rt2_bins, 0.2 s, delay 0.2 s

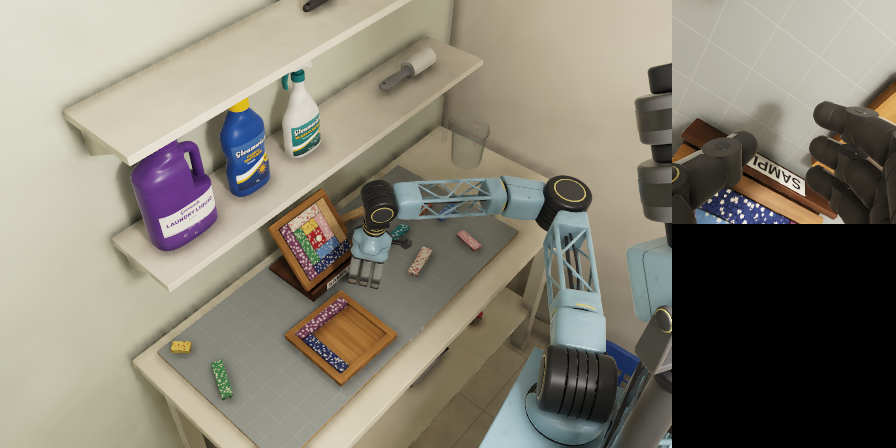R 664 -177 93, 13 -2 -99, -38 92 -7, 42, tips 0 -34 176, 30 32 178, 0 31 178, -30 31 178. Base. Camera 25 853 1494, 41 -57 -71, -83 -56 -3

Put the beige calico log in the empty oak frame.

0 141 88 128 115 107 155 184 128 128 128 128 128 128 128 128 128 128 128 128 128 128 128
